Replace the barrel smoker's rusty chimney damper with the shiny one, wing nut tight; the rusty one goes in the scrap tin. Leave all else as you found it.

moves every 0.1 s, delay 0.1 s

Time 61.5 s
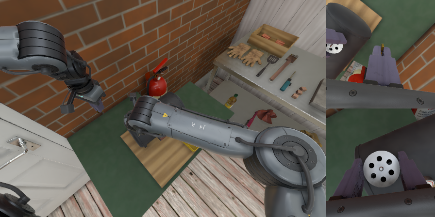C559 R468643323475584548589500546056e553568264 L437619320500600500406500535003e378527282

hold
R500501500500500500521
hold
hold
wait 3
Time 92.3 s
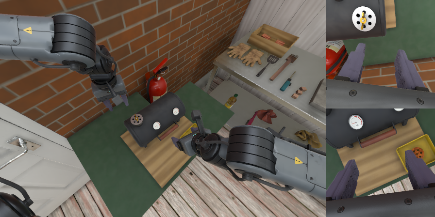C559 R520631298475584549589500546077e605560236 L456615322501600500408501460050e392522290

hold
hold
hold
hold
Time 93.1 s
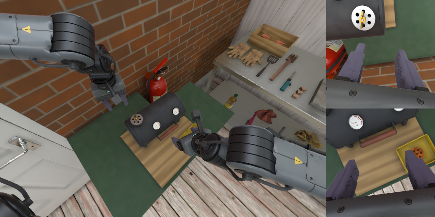C559 R520631298475584549589500546077e605560236 L456615322500600500408500460050e392522290

hold
hold
hold
hold
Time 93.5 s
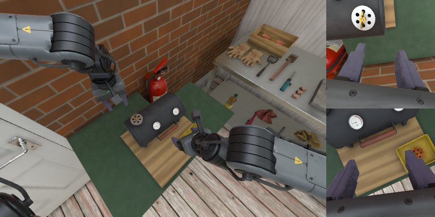C559 R520631298475584549589500546077e605560236 L456615322500600500408500460050e392522290

done
